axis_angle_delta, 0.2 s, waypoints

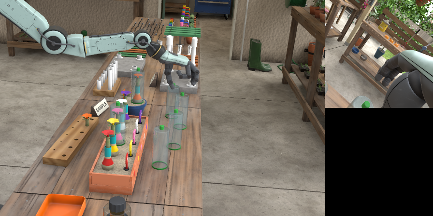R 833 327 206, 25 9 -96, 91 33 26, 68, tips 19 12 149, 31 100 150, 8 100 150, -13 49 80. Base. Camera 1182 -1466 817, -22 90 -37, 97 25 5

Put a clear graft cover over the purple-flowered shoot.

position: 0.3 0.0 -0.2; rotation: -0.12 0.98 -0.18 0.1; gripper: 6.9; thumb: -0.1 0.0 0.0; index: -0.1 0.1 0.0; middle: 0.0 -0.1 0.0; ring: 0.0 0.0 0.0
